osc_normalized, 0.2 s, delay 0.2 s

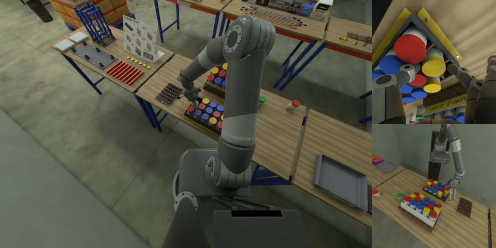R 571 90 90, 10 -24 -97, 97 23 5, 62, tips 0 -44 176, 30 117 164, 0 42 178, -30 116 164. Base. Camera 3 157 858, 45 0 -89, 0 -100 0

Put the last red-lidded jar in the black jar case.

[-0.016, -0.072, 0.220, 0.000, 0.000, 0.000, 0.17, 0.000, 0.000, 0.000, 0.000, 0.000, 0.000, 0.000, 0.000, 0.000, 0.000, 0.002, -0.006, 0.000, 0.000, 0.000]
